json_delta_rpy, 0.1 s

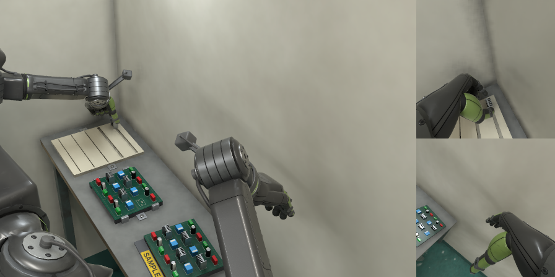R 411 -269 309, 0 0 -100, 100 0 0, 96, tips 15 -12 123, 21 106 124, 4 106 125, -13 107 122, -28 104 102. L 612 488 51, 37 -7 -93, -16 -99 1, 18, tips 14 -24 125, 15 -70 126, 7 -43 74, -10 -40 66, -21 -39 60. Base. Camera -88 -646 940, 57 57 -59, 73 -68 6

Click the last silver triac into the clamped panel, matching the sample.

{"left": {"position": {"x": 0.5, "y": -0.7, "z": -3.5}}}
